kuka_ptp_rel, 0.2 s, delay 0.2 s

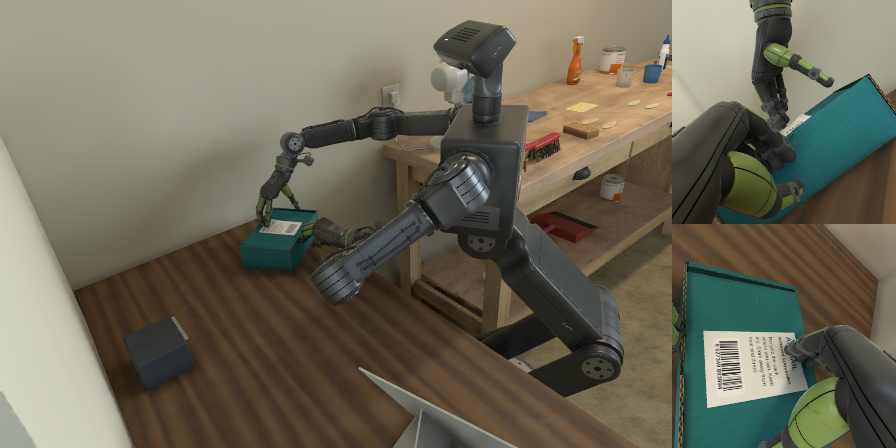R joints 85 8 -86 52 96 -60 -21, 608 28 95, -6 -6 -100, 47 88 -8, 96, tips 15 -12 123, 21 106 124, 4 107 125, -12 106 122, -27 103 103. L joints 57 37 -103 118 -39 -81 104, 489 72 47, 75 -10 -65, -64 9 -76, 17, tips 15 -31 125, 21 -63 125, 4 -63 125, -12 -63 122, -28 -66 109. Torso joints 352. Base. Camera -109 1133 778, 38 -78 -49, -92 -38 -10

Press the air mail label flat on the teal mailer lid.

R: PTP_REL {A1 0.12, A2 3.50, A3 -0.75, A4 7.91, A5 -1.84, A6 0.81, A7 5.04}
L: GRIP(17.2)
